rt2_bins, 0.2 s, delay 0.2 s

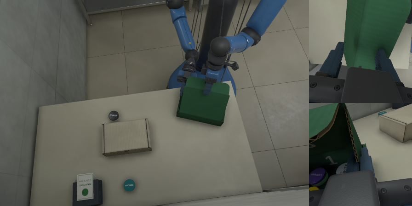R 488 -107 108, 99 -1 -15, -1 -100 -1, 6. L 472 1 215, 31 -2 -95, -95 0 -31, 62. Base. Camera 983 -57 1159, -36 -16 -92, -25 97 -7

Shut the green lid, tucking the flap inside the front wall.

0 128 128 128 128 128 128 254 132 128 116 130 140 128 85 128 128 128
